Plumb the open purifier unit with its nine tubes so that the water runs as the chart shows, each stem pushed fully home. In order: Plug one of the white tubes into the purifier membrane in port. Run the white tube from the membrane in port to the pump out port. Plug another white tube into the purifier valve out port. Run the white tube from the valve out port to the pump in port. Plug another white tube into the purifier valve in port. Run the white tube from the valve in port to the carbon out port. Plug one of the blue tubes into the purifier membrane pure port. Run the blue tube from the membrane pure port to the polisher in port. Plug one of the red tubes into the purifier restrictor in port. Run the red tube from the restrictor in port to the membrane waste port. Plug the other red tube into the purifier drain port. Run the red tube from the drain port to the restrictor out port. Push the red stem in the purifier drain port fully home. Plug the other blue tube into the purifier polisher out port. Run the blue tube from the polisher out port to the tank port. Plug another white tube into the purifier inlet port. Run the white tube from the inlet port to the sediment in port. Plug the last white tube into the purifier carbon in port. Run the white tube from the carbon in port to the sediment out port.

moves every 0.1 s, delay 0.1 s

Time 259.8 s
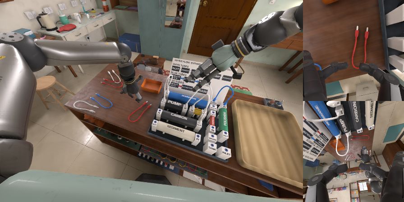C551 R549574348444578526449493414025t500478629i523601631m500520630r477603629e633522266 L474634364505600505576500435024t500522629i523398630m500481631r477399631e414539320 E506550

hold
L496510495499499501500
L487528487498498502500
L482539482497498502500
L483541482497498502500
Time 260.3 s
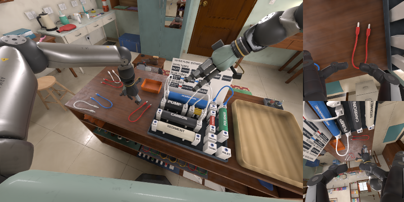C551 R549574348444578526449493414025t500478629i523601631m500520630r477603629e632522266 L470642360503600502577500436024t500522629i523398630m500481631r477399631e411544320 E506550

L487537487498498502500
L492532491
L496525495500499501500
L498519497
L499515498
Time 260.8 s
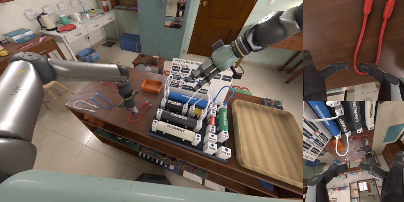C551 R549574348444578526449493414025t500478629i523601631m500520630r477603629e633522266 L465661355500600500579500439024t500522629i523398630m500481631r477399631e412553321 E506550

L500512499
L499507499
hold
hold
Lm500499501
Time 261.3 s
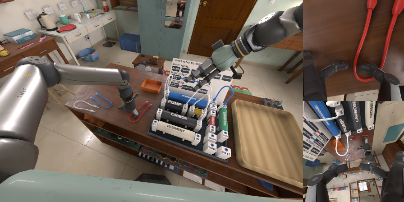C551 R549574348444578527449493414025t500478629i523601631m500520630r477603629e632522266 L465664356500600500579501439023t500521629i523398630m500481630r477399630e412555321 E506550

hold
L499502499t500497501m500503501
L500501499t500496501m500504501
hold
Lt500496500m500505500r500499499
Lt500497500m500505500
Lt500497500m500505500
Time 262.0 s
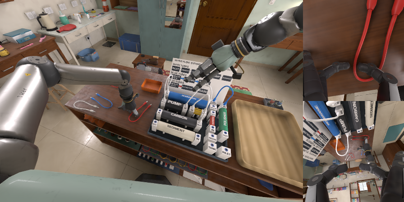C551 R549574348444578526449493414025t500478629i523601631m500520630r477603629e632522266 L466664356500600500579500439013t500517629i523398630m500486630r477399630e413555321 E506550

Lt500497500m500504500
Lt500497500m500504500
L499500499t500496500m500504500
Lm500504501
L499499499t500496500m500504500
